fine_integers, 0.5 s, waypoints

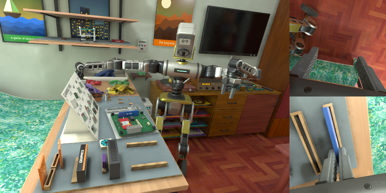R 289 -772 74, 6 -15 -99, 37 -92 16, 6. L 291 301 208, 0 0 -100, 92 38 0, 71. Base. Camera 1404 -118 558, -93 -11 -36, -15 99 8
28891,-77169,7446,29309,5673,521,638,29056,30072,20821,17461,26105,50,7060,0,0,0

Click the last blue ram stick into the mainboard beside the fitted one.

28177,-75759,9946,29312,5668,520,0,29139,30011,20902,17460,26103,50,7060,-1,5,2
